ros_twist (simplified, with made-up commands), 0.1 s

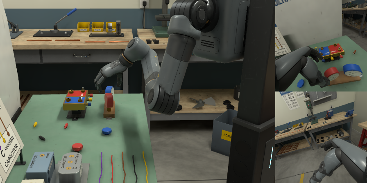R 337 -377 288, 62 45 -64, 49 -86 -12, 96, tips 17 -13 122, 29 106 123, 6 107 125, -18 107 121. L 477 254 156, 30 -14 -94, -42 -91 0, 69, tips 17 -4 124, 27 -90 125, 6 -90 124, -17 -91 121. Base. Camera -709 1114 671, 71 -61 -35, -65 -76 0

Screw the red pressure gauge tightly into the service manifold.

right_twist: {linear: {x: 0.000, y: 0.000, z: 0.000}, angular: {x: 0.00, y: 0.00, z: 0.00}}
right_gripper: {position: 0.096}
right_thumb: {thumb_x: 0.000, thumb_y: 0.000, thumb_z: 0.000}
right_index: {index_x: 0.000, index_y: 0.000, index_z: 0.000}
right_middle: {middle_x: 0.000, middle_y: 0.000, middle_z: 0.000}
right_ring: {ring_x: 0.000, ring_y: 0.000, ring_z: 0.000}
left_twist: {linear: {x: 0.000, y: -0.003, z: -0.018}, angular: {x: 0.00, y: 0.00, z: 0.00}}
left_gripper: {position: 0.067}
left_thumb: {thumb_x: -0.003, thumb_y: -0.031, thumb_z: 0.004}
left_index: {index_x: 0.002, index_y: 0.041, index_z: 0.001}
left_middle: {middle_x: 0.000, middle_y: 0.030, middle_z: -0.002}
left_ring: {ring_x: -0.001, ring_y: 0.030, ring_z: -0.001}
cmd_vel: {linear: {x: 0.000, y: 0.000}, angular: {z: 0.00}}
